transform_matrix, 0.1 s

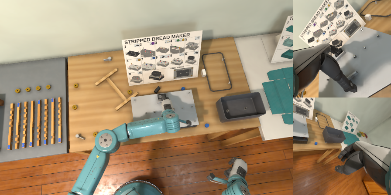R 418 -321 263, 0 0 -100, 87 -49 0, 26, tips 15 26 125, 24 67 126, 7 67 126. L 637 -15 112, -2 3 -100, -93 -37 0, 96, tips 15 20 119, 21 -114 120, 4 -114 121. Base. Camera 334 11 1195, 31 8 -95, 24 -97 0
right matrix: 0.485 0.874 -0.003 0.418 0.874 -0.485 -0.001 -0.321 -0.003 -0.002 -1.000 0.263; gripper: 0.026; thumb: 0.015 0.026 0.125; index: 0.024 0.067 0.126; middle: 0.007 0.067 0.126
left matrix: 0.367 -0.930 -0.016 0.637 -0.930 -0.367 0.026 -0.015 -0.030 0.005 -1.000 0.112; gripper: 0.096; thumb: 0.015 0.020 0.119; index: 0.021 -0.114 0.120; middle: 0.004 -0.114 0.121
base: 0.000 0.000 0.000

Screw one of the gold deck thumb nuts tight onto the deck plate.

right thumb: 0.015 0.027 0.125; middle: 0.006 0.067 0.126
left matrix: 0.367 -0.930 -0.015 0.637 -0.930 -0.367 0.026 -0.015 -0.030 0.005 -1.000 0.116; index: 0.021 -0.115 0.119
